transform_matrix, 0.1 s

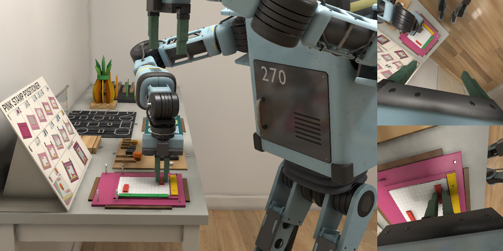R 335 -214 845, 0 0 -100, -87 49 -1, 11. L 430 -43 1228, 0 0 -100, 0 100 0, 110. Base. Camera 979 879 1325, -54 -81 -25, -84 55 4
right matrix: -0.493 -0.870 0.004 0.335 -0.870 0.493 -0.004 -0.214 0.002 -0.005 -1.000 0.845; gripper: 0.011
left matrix: -1.000 0.001 0.000 0.430 0.001 1.000 -0.001 -0.043 0.000 -0.001 -1.000 1.228; gripper: 0.110
base: 0.000 0.000 0.000

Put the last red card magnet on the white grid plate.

right matrix: -0.493 -0.870 0.004 0.335 -0.870 0.493 -0.004 -0.214 0.001 -0.005 -1.000 0.845; gripper: 0.026
